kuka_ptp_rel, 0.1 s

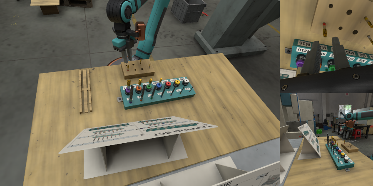R joints 57 -34 130 15 81 -79, 257 -193 115, 25 9 -96, -35 94 0, 21. Camera 751 -438 627, -46 33 -83, 45 89 11

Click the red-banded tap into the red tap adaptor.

; hold
